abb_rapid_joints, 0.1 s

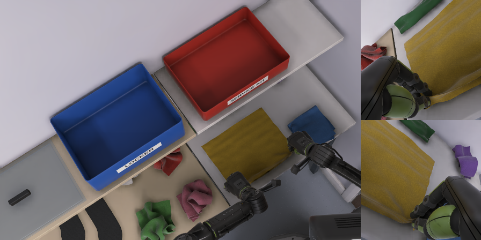R joints -3 27 -15 117 7 -67 28, 429 -234 30, 7 -1 -100, 100 -2 7, 0, tips 13 39 125, 22 49 125, 4 50 126, -12 47 122, -27 49 109. L joints 60 22 -102 106 14 -81 98, 432 22 31, 7 1 -100, -100 1 -7, 0, tips 16 -42 125, 24 -52 126, 5 -51 125, -13 -46 122, -28 -49 109. Torso joints 471. Base. Camera 50 321 1932, 36 -13 -92, -55 -83 -10
T_ROB_R: MoveAbsJ [-3.0,27.1,-15.1,116.6,7.3,-67.3,27.7], vmax, fine, tool0;
T_ROB_R: g_MoveTo 0.0;
T_ROB_R: Set_thumb [13.4,39.5,125.0];
T_ROB_R: Set_index [22.3,49.4,125.4];
T_ROB_R: Set_middle [4.3,50.4,126.0];
T_ROB_R: Set_ring [-12.5,47.0,122.0];
T_ROB_R: Set_little [-27.2,49.2,109.0];
T_ROB_L: MoveAbsJ [59.8,22.2,-101.7,105.9,14.0,-80.9,98.5], vmax, fine, tool0;
T_ROB_L: g_MoveTo 0.0;
T_ROB_L: Set_thumb [15.9,-41.7,124.8];
T_ROB_L: Set_index [24.4,-52.0,126.1];
T_ROB_L: Set_middle [4.6,-51.1,124.9];
T_ROB_L: Set_ring [-12.9,-46.5,121.8];
T_ROB_L: Set_little [-28.1,-48.6,108.7];
Set_torso [471.2];
Set_base [0.0,0.0,0.0];

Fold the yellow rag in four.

T_ROB_R: MoveAbsJ [-2.5,27.0,-15.6,115.8,7.9,-68.8,27.3], vmax, fine, tool0;
T_ROB_R: Set_thumb [18.3,70.5,110.6];
T_ROB_R: Set_index [18.9,32.6,118.1];
T_ROB_R: Set_middle [4.9,41.0,121.1];
T_ROB_R: Set_little [-27.2,49.1,109.0];
T_ROB_L: MoveAbsJ [59.4,22.1,-101.3,105.1,15.7,-80.1,97.7], vmax, fine, tool0;
T_ROB_L: g_MoveTo 0.1;
T_ROB_L: Set_thumb [18.3,-71.5,110.3];
T_ROB_L: Set_index [19.0,-34.2,117.9];
T_ROB_L: Set_middle [4.6,-43.3,121.7];
T_ROB_L: Set_ring [-12.8,-46.4,121.8];
T_ROB_L: Set_little [-28.0,-48.5,108.7];
Set_base [-0.1,0.0,0.0];
